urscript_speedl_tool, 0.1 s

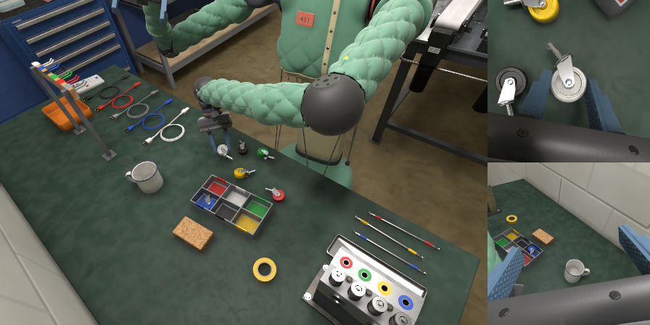R -312 278 789, -1 35 -93, -92 -37 -13, 110. L -144 710 674, 14 87 -47, -99 11 -8, 39. Camera 760, -7 76 64, 100 9 0

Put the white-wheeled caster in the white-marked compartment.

speedl(in_tool([-0.001, 0.000, -0.004, 0.00, 0.00, 0.00]), a=5) # right
rq_move(0) # right
speedl(in_tool([0.139, -0.022, -0.102, 0.10, -0.12, -0.30]), a=5) # left
rq_move(187) # left
